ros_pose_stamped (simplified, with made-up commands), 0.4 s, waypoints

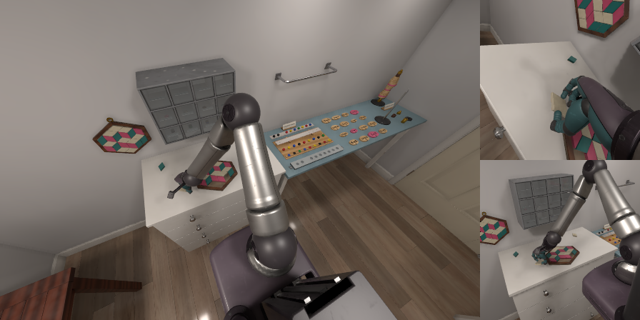R 504 211 48, 0 0 -100, 90 44 0, 17, tips 17 24 106, 17 69 108, 6 44 67, -10 41 59, -22 41 54. Base. Camera 12 123 796, 57 -26 -78, -42 -91 0
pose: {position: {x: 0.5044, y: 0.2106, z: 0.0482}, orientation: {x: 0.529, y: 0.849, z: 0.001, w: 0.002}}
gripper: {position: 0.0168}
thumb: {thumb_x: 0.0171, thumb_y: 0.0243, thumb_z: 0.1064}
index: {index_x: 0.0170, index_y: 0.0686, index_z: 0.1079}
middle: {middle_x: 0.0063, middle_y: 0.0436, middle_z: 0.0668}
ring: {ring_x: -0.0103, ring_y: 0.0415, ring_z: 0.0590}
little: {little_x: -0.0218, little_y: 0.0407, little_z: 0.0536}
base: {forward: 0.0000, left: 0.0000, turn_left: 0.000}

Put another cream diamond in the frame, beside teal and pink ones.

pose: {position: {x: 0.4933, y: 0.1081, z: 0.0468}, orientation: {x: 0.511, y: 0.860, z: 0.001, w: 0.001}}
gripper: {position: 0.0019}
thumb: {thumb_x: 0.0170, thumb_y: 0.0260, thumb_z: 0.1056}
index: {index_x: 0.0174, index_y: 0.0648, index_z: 0.1066}
middle: {middle_x: 0.0062, middle_y: 0.0436, middle_z: 0.0667}
ring: {ring_x: -0.0105, ring_y: 0.0417, ring_z: 0.0589}
little: {little_x: -0.0213, little_y: 0.0407, little_z: 0.0534}
base: {forward: 0.0000, left: 0.0001, turn_left: 0.000}
